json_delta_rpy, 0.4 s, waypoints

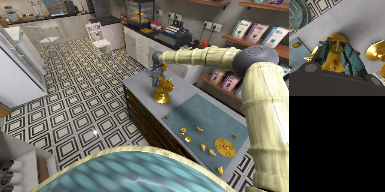R 794 210 1038, 0 0 -100, 97 26 0, 39. Base. Camera 123 30 1641, 62 26 -74, 39 -92 0

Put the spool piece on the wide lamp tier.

{"arm": {"position": {"x": 0.0, "y": 1.6, "z": 8.3}, "rotation": {"roll": 0.0, "pitch": 0.1, "yaw": 0.0}, "grip": 0.36}, "base": {"forward": -0.1, "left": 0.0, "turn_left": 0.0}}
